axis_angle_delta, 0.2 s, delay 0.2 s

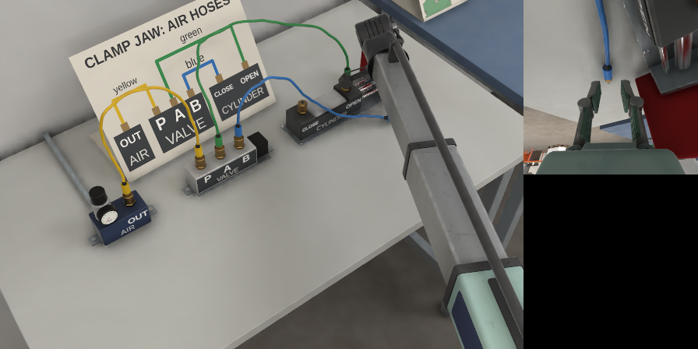R 492 -824 49, -25 -19 -95, 50 -87 4, 32. Base. Camera 275 304 1097, 30 -58 -76, -91 -42 -3

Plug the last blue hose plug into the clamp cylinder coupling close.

position: 0.2 0.5 -2.9; rotation: 0.18 0.98 0.00 3.0
base: 0.0 0.0 0.0
